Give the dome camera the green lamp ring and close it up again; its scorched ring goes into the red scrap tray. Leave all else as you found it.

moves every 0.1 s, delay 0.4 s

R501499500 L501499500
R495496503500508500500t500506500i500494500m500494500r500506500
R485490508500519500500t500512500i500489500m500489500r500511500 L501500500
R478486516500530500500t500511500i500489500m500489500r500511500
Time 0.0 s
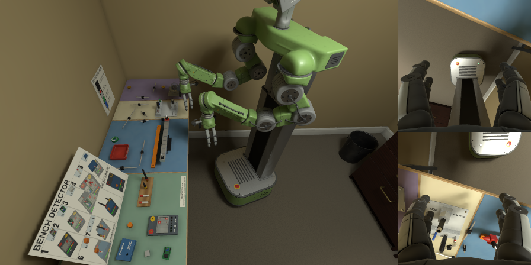C548 R478720516500600500535500406126t518426647i518574647m482574647r482426647e550685523 L513719441500600500465500594126t518574647i518426647m482426647r482574647e585683433

R475485523500539500500t500509499i500490499m500490499r500510499
R478487528500544501500t500506500i500489500m500489500r500511500
R483491533500545501500t500505500i500489500m500489500r500511500
R488495536501545501500t500505500i500495500m500495500r500505500
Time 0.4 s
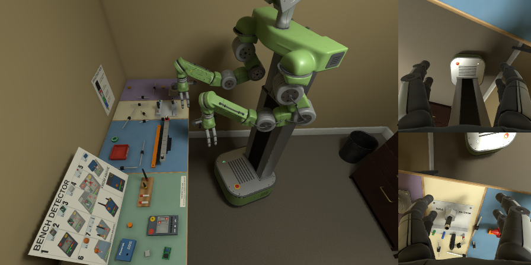C548 R474717519500600500516500401113t518435647i518565647m482565647r482435647e547683523 L513719441500600500465500594126t518574647i518426647m482426647r482574647e585682433

R491497539501545500500t500507500i500496500m500496500r500504500
R493498540500545500500t500508500i500496500m500496500r500504500
R493499540501544501500t500502501i500490500m500490500r500510500
R493499541501544501500t500514500i500471497m500471497r500529497
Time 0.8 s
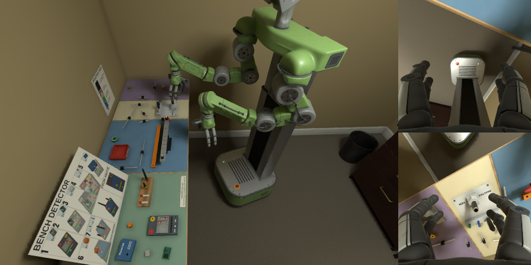C548 R464713531500600499452500412092t518444647i518552647m482552647r482448647e537678526 L513719441500600500465500594126t518574647i518426647m482426647r482574647e585683433

R493499541501545500500t500501500i500501500m500501500r500499500
R493499540501545500500t500499499i500509500m500509500r500491500e486494517
R493499540501545501500e488492517
R494499540501544501500e488492518
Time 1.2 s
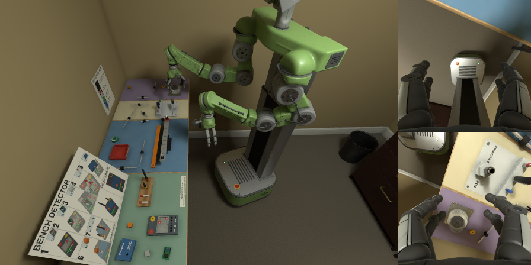C548 R460712549500600500408500462077t518451647i518544647m482544647r482456647e530677532 L513719441500600500465500594126t518574647i518426647m482426647r482574647e585683433

R494501539501544501500e487492519
R495508530501534501500e491500515
R498518517501520501500
R500517506501508501500
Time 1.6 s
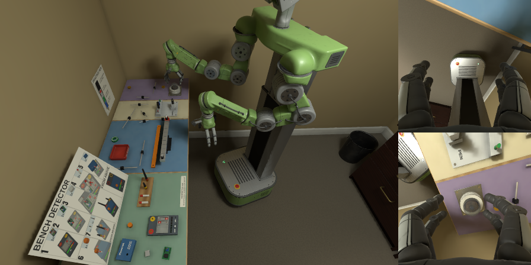C548 R456712567501600500404501529078t518453647i518546647m482546647r482454647e524675539 L513719441500600500465500594126t518574647i518426647m482426647r482574647e585682433

R501507501
hold
R502499499500500500500
hold
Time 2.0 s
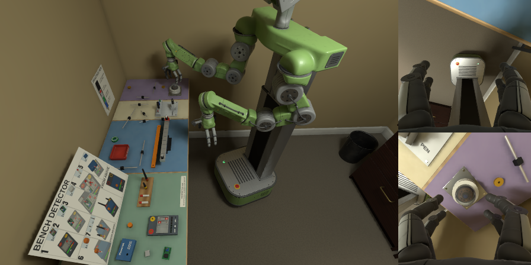C548 R453717578501600500424501565079t518453647i518547647m482547647r482453647e520675545 L513720441500600500465500594126t518574647i518426647m482426647r482574647e585683433

hold
R501508499500503500500
R501522499500508500500
R501531499500509500500
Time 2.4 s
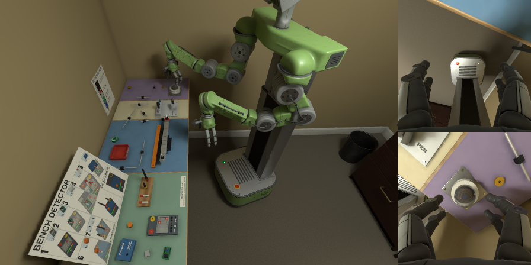C548 R453719578500600500425500566079t518453647i518547647m482547647r482453647e520677546 L513719441500600500465500594126t518574647i518426647m482426647r482574647e585683433

R501534500500508501500
R501529500500505501500
R501519499t500501500i500499500m500499500r500501500
R501509499t500507500i500494500m500494500r500506500
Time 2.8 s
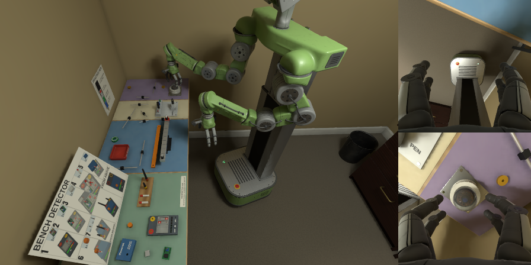C548 R453725578501600500430501572079t518453647i518547647m482547647r482453647e520680545 L513719441500600500465500594126t518574647i518426647m482426647r482574647e585683433

Rt500513500i500488500m500488500r500512500
R502500500501498500500i500488500m500488500r500512500
R501499500500494500500t500503500i500493500m500493500r500506500
R501499500500486500500t500512498i500479497m500480497r500519497
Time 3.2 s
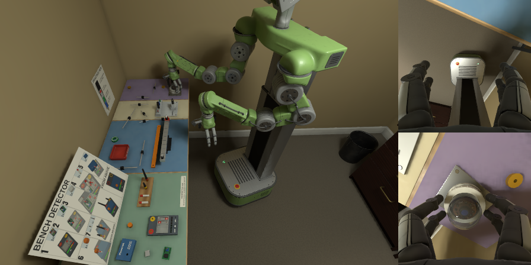C548 R453737578500600500435501576078t518453647i518547647m482547647r482453647e521688545 L513719441500600500465500594126t518574647i518426647m482426647r482574647e585683433

R501499500500475500500t500522495i500467492m500467492r500532492
R501499499500464500500t500524494i500465491m500466491r500534491
R501499499500454500500
R501499499500449501500t499523495
